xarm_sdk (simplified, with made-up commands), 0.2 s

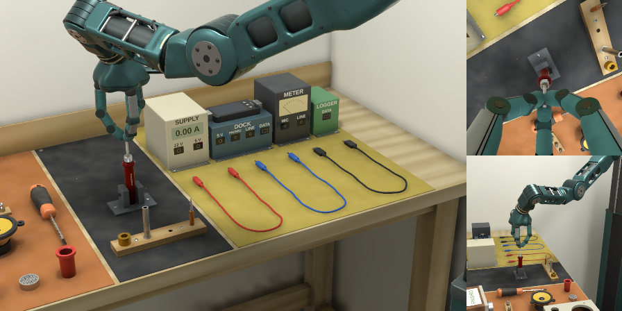R 641 47 156, 0 0 -100, -24 97 0, 0, tips 0 -8 151, 7 4 152, -7 4 152. Base. Camera -419 827 749, 63 -63 -44, -71 -70 -2
arm.set_servo_cartesian([640.6, 47.3, 156.1, 180.0, 0.1, -165.9])
arm.set_gripper_position(0)
arm.move_thumb(0.0, -8.0, 151.5)
arm.move_index(7.3, 4.2, 152.2)
arm.move_middle(-7.1, 4.1, 152.3)
base.move(0.0, 0.0, 0.0)

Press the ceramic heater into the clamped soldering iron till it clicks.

arm.set_servo_cartesian([641.1, 47.7, 157.7, 180.0, 0.3, -165.9])
arm.set_gripper_position(3)
arm.move_thumb(0.0, -0.7, 147.8)
arm.move_index(-4.7, -2.2, 145.1)
arm.move_middle(4.8, -2.2, 145.2)
base.move(-0.1, 0.0, 0.0)
